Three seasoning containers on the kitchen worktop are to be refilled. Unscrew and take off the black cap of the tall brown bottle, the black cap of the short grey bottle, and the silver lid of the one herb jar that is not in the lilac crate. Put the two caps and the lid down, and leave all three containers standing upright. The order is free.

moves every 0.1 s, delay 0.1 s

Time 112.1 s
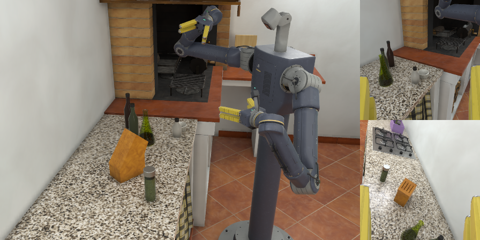C525 R512588696448529420416468544110e505627797 L554640587457507590590492543110e625708548

hold
R499500499500500497500 L498502503499501500500
R498501496500499492500 L494506508499503500500
R495505492500499483500 L487513516498505500500
R493511488501500475500 L480520525497506501500
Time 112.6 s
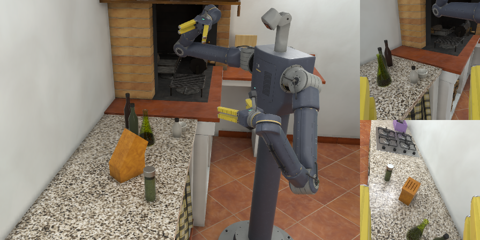C525 R511589695451534419413476543110e504627796 L552642589460508591591492540110e624708548

R491520487503503469500 L475525532497506501500
R491530488504507466495 L473528535498506500500e480511517
R492539490506511466500 L471529537498506500500e478511519
R492544493507514468492 L470530538497506501495e478509518
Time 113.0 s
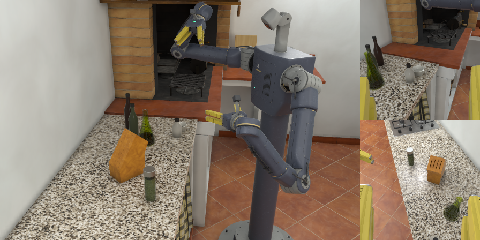C525 R508599690468557424415517549105e499628788 L541654604470511595595494531110e617711553

R493547496508516472500 L471530538497505501500e478507518
R494549499509518475489 L471530538497505500491e478507518
R495550502510519477500 L471529537497505500500e477505519
R496551504510520479487 L471530537497505500493e476504519
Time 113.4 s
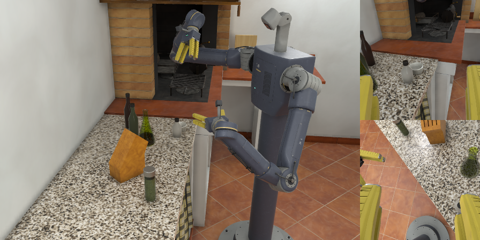C525 R505620688479576439443541571088e497634784 L528667621479514597597496522101e607714562

R498551507511521481500 L471530538497506501500e476503520
R499551509511521483488 L470530538497506501496
R500551510511520486500 L471530538498505500500
R501552511511520488492 L471530538498505500497
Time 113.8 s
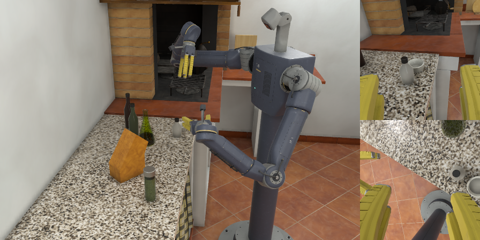C525 R504646692487591460485538591071e498643784 L514681640489518598599498512094e593716573

R501552511511520489500e503519500 L472531538497505501500e475499524
R500552510512520491500e503520499 L472531538497505501500e474498526
R497552508511518495500e503512501 L473531539497505500500e474497526
R494552505510515498500e503508502 L474531539497505500500
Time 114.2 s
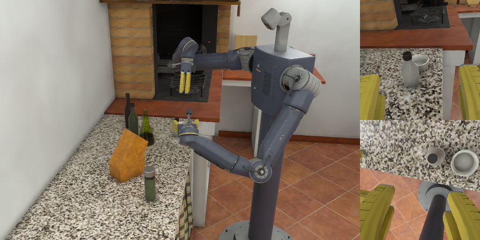C525 R504667696491597477514524596065e500650785 L503693655497520598600499504091e585715581

R490549501509512501500e501505499 L477530538498505501500
R486544497507508503500e498504495 L480529536498505501500
R485534494505504504500 L487524529498504501500
R488523494503501504500 L493516520498502500500
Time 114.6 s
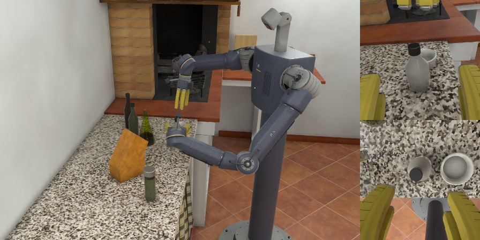C525 R498689696487599492530511595065e500653783 L494707672506523597600500494091e572712594

R493512496501500503500e499499497 L497509510
L499504504499500500500
hold
R500500499
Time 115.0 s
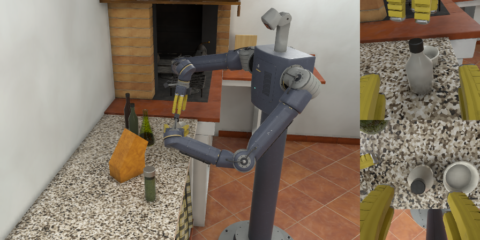C525 R496692695484599493530511595065e499653782 L493710675507524597600500493091e571712596

hold
hold
R499503500498517498500e499500499 L500502505
R498506499497534495496e499503497 L500506511500500500497
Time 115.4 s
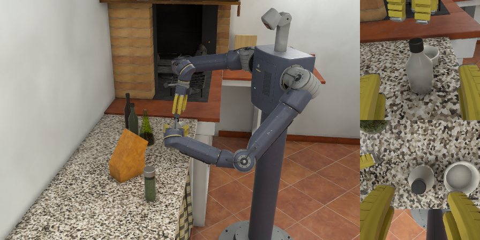C525 R496692695484599493533512594065e499653782 L493710675507524597600500493091e571712596

R497510498497544492500e499506495 L500510518
R497513498497549491485e499506495 L501512522500500500492
R496514498498550492500e500509493 L501513525
R496514498500550493490e500510493 L501513525500500501494
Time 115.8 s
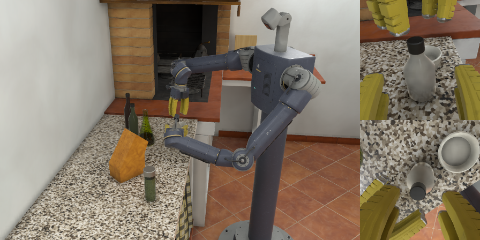C525 R494698694494600497591507542051e499657780 L493715685507524597600500493083e571714603

R497513498500550494500e501514493 L501512522
R499512499501548496495e504520494 L501510519
R500509500500541498500 L501507516
R500507500500533500500 L501505512
